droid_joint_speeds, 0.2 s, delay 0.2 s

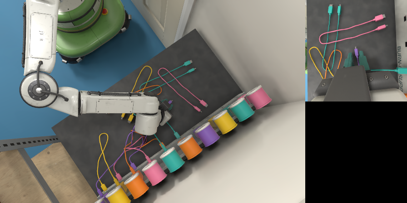R joints 47 84 -112 99 105 -50 -55, 838 56 44, -7 48 -87, 99 13 0, 21. Torso joints 440. Base. Camera 877 -49 1124, -8 6 -100, 58 81 0

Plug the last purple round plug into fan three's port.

[-0.17, 0.11, -0.24, 0.06, -0.26, 0.14, 0.38, 0.78, 0.000, 0.000, 0.000, 0.00]
